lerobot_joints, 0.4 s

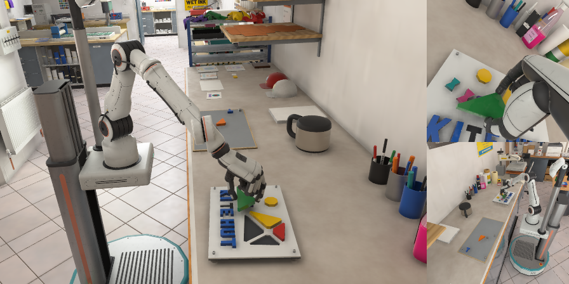R joints 48 22 101 32 35 -71, 554 -413 77, 1 1 -100, 96 -29 0, 38, tips 21 26 176, 22 106 178, 9 64 89, -14 61 79, -31 59 72. Torso joints 530. Base. Camera 378 -1397 764, 6 90 -43, 100 -9 -4
{"j1.pos": 48.1, "j2.pos": 22.5, "j3.pos": 101.2, "j4.pos": 31.6, "j5.pos": 34.7, "j6.pos": -71.0, "grip.pos": 28, "thumb_x.pos": 20.9, "thumb_y.pos": 26.1, "thumb_z.pos": 176.2, "index_x.pos": 21.7, "index_y.pos": 105.6, "index_z.pos": 178.1, "middle_x.pos": 8.8, "middle_y.pos": 64.1, "middle_z.pos": 88.9, "ring_x.pos": -14.3, "ring_y.pos": 60.6, "ring_z.pos": 79.2, "little_x.pos": -31.1, "little_y.pos": 59.1, "little_z.pos": 71.8, "t1.pos": 530.0, "forward.pos": 0.0, "left.pos": 0.0, "turn_left.pos": 0.0}

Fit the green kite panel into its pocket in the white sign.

{"j1.pos": 53.3, "j2.pos": 33.5, "j3.pos": 85.5, "j4.pos": 26.9, "j5.pos": 39.5, "j6.pos": -70.0, "grip.pos": 16, "thumb_x.pos": 22.2, "thumb_y.pos": 39.4, "thumb_z.pos": 174.4, "index_x.pos": 23.1, "index_y.pos": 92.7, "index_z.pos": 176.0, "middle_x.pos": 8.8, "middle_y.pos": 64.1, "middle_z.pos": 88.8, "ring_x.pos": -14.8, "ring_y.pos": 60.5, "ring_z.pos": 79.6, "little_x.pos": -30.4, "little_y.pos": 59.0, "little_z.pos": 71.8, "t1.pos": 530.1, "forward.pos": -0.1, "left.pos": 0.0, "turn_left.pos": 0.0}
